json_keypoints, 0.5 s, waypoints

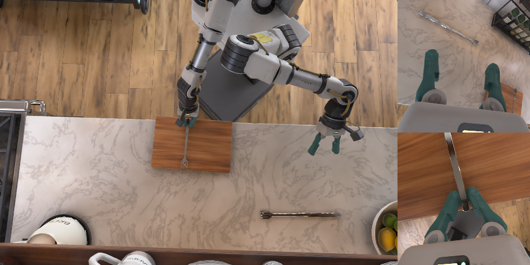R 457 134 49, 34 31 -89, 67 -75 0, 9. L 231 521 245, 61 51 -61, 76 -60 26, 72. Camera 601 336 1243, -12 -12 -99, -73 68 1
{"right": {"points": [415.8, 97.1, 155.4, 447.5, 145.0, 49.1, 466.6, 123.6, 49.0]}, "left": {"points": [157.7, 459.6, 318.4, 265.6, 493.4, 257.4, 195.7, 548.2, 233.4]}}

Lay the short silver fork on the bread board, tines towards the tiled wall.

{"right": {"points": [419.1, 101.3, 147.6, 449.9, 141.5, 38.3, 463.1, 126.4, 38.4]}, "left": {"points": [157.9, 459.3, 318.4, 265.9, 493.1, 257.5, 196.0, 547.9, 233.5]}}
